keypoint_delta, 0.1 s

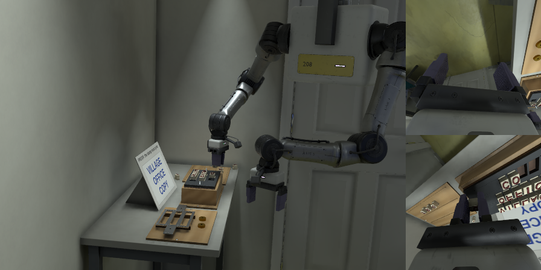R 81 491 1893, 0 100 1, -49 0 -87, 19. L 211 474 1353, 0 100 0, -79 0 62, 94. Base. Camera 612, 1 19 98, 100 -3 0

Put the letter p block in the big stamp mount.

R496487481493501486506501523 L500500499 B500500500
